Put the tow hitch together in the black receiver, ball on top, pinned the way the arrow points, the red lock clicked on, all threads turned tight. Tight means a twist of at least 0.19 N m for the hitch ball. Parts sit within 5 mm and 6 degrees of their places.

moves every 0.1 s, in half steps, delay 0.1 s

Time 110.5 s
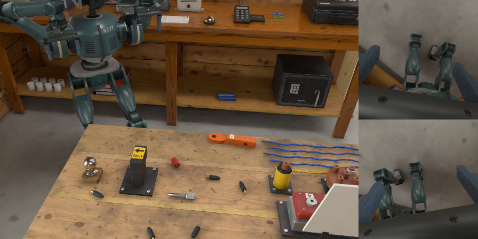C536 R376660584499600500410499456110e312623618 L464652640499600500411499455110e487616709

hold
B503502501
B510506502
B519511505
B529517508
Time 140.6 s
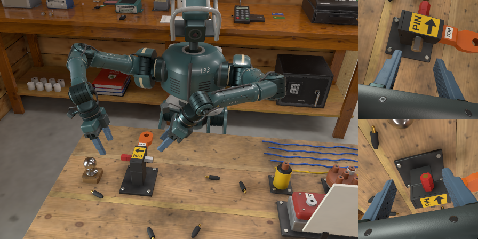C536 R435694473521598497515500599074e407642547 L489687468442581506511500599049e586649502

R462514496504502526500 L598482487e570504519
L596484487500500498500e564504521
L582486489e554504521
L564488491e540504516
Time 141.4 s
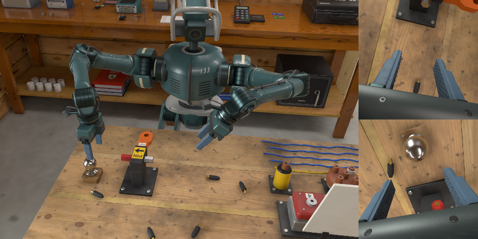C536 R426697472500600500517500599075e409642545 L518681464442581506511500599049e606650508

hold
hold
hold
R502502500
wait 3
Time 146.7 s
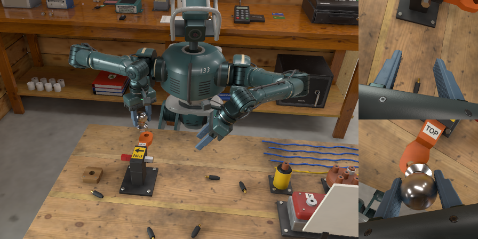C536 R467690503500600500419500442047e406642547 L518682464442581506511500599049e606650508

R510522506
R502520502
R500516500
R500514500
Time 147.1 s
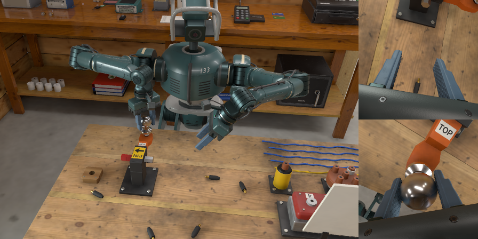C536 R469695505500600500419500442047e407643546 L518682464442581506511500599049e606650508

R500512500
R500506500
hold
hold
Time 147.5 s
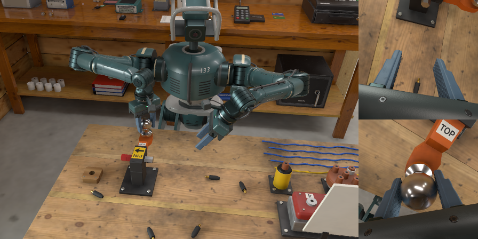C536 R469698505499600499419499442047e406644545 L518681464442581506511500599049e606650508

R500496500500500500500
hold
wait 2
R498500500502524498505
R498502500502552498500
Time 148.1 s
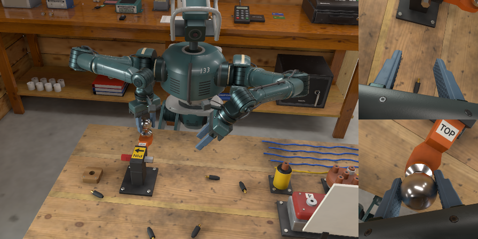C536 R469698505499600499418499443047e407644545 L518682464442581506511500599049e606650508

R498504500502584500500e504486506
R500504500502608500500
R500504500502620500500e508476508
R500504500502624500500
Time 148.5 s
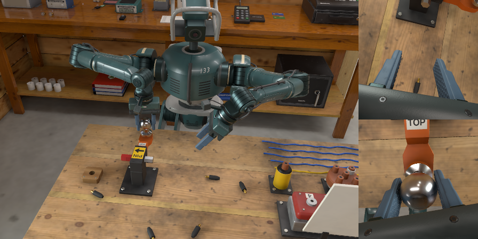C536 R469698505500600500400500504047e407641547 L518682464442581506511500599049e606650508

R502504500502624500500e512472510
R502504500502624502500
R502504500502624502500e516470508
R500504500504624502500
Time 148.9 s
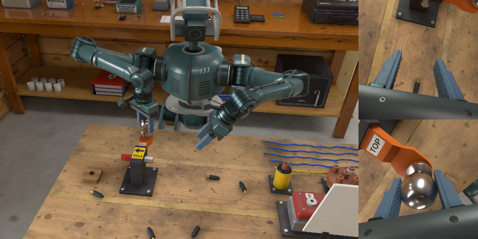C536 R469698505500600499440501580047e409636549 L518682464442581506511500599049e606650508

R502504498504624500500e522468508
R502504498504624500500
R502504496504624500500e526466508
R502504496504624500500
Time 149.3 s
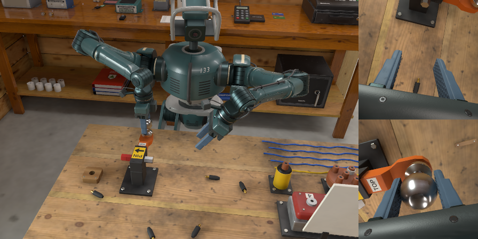C536 R469698505501600499513501599047e411630552 L518681464442581506511500599049e606650508

R502504494504626500500
R502504494502626500500e516486502
R502504492502624500500e504500496
R502504492500624498500e500506494
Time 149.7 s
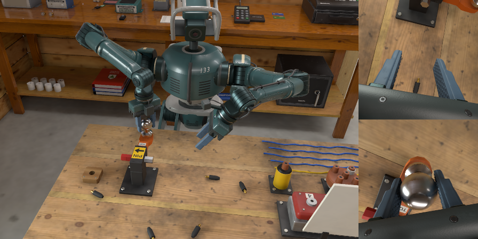C536 R469698506500600500591500542047e416624554 L518682464442581506511500599049e606650508

R500504490500624500500e502500498
R498504490500624500500e504500498
R498504490500626502500e502502496
R496504490500626502500e504500494
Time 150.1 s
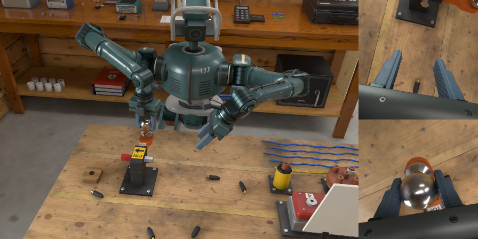C536 R469698506501600500590499456047e415624554 L519681464442581506511500599049e606650508

R496504492502624502500e504498496
R496504492502624502500e502502494
R496504494502624502500e510494498
R496504494504620502500
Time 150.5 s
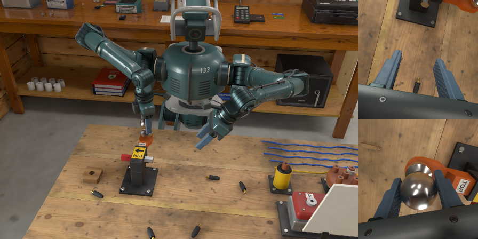C536 R469698505501600499522499403047e415624554 L518681464442581506511500599049e606650508

R496504496504598502500
R498504496502572500500
R498504496502538500500
R498504496502514500500
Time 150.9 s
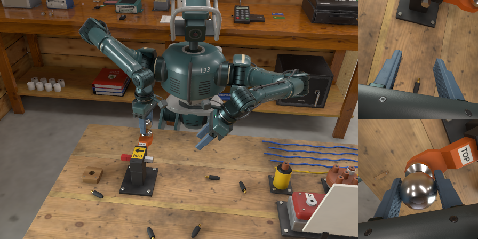C536 R469698505500600499460499408047e419620556 L518681464442581506511500599049e606650508

hold
hold
R500498498500500500500
hold
hold
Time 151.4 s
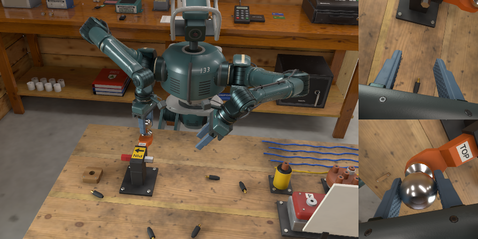C536 R469698505500600499458499409047e420620556 L518682464442581506511500599049e606650508

hold
R500496500500500500500
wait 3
R500496500500496500510
R500504500502474500509
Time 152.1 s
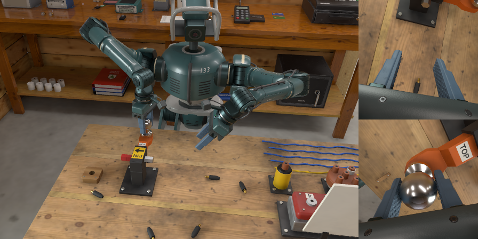C536 R469698505500600499457499410047e420619556 L518682464442581506511500599049e606650508

R498508500502448500500
R498510500502418500500
R498504500500392500500
R498500500498378500500
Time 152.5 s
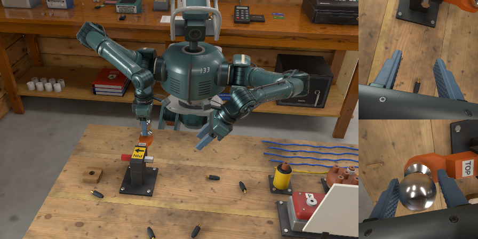C536 R469699505500600500490500400056e417623554 L518682464442581506511500599049e606650508

R498500500498376500500e476532490
R500500502500376500500
R500500502500376500500
R500500500500376498500e482530488
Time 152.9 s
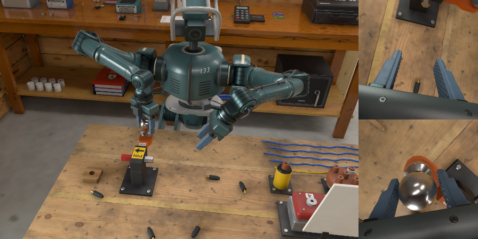C536 R469699505500600500578500438056e412630551 L518682464442581506511500599049e606650508

R500500500498376500500
R500500500498376500500
R500502500498376500500e488528490
R500500500500376500500
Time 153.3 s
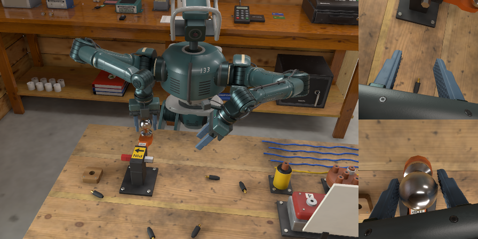C536 R469699505500600500598500522056e408637549 L518682464442581506511500599049e606650508

R500500500500376500500
R500500500500378500500e492524490
R500500500498378498500
R500500500498376498500e494520494
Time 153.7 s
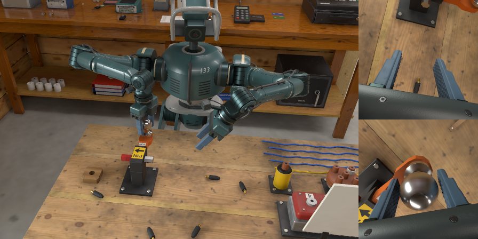C536 R469699505500600500545500589056e407642546 L518682464442581506511500599049e606650508

R500500500500376500500
R500500500500376500500
R500500500498376500500e496520492
R498500500498376500500
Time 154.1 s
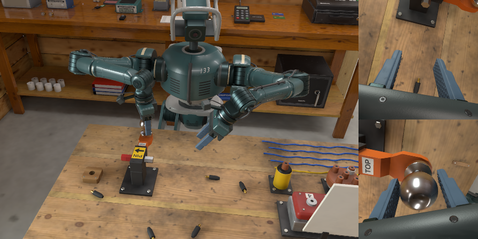C536 R469699505500600501458500591056e405647544 L518682464442581506511500599049e606650508

R500500500498376500500
R500502500500376500500e498518492
R500500500500376500500
R500500500498376500500
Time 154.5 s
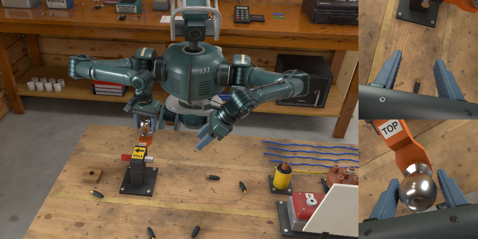C536 R469699505500600500403500524056e405651543 L518682464442581506511500599049e606650508

R500500500498380500500e500516494
R500500500500402500500
R502500500500434500487
R500500500500486500500
